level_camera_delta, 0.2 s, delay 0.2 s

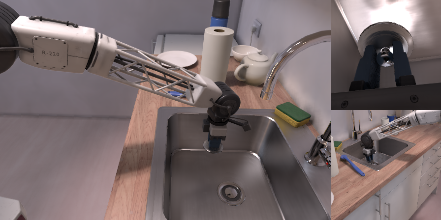R 183 589 615, -1 100 0, -4 0 -100, 21. Camera 1556, 0 59 81, 100 0 0

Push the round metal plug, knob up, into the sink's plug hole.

R518562467500500500480
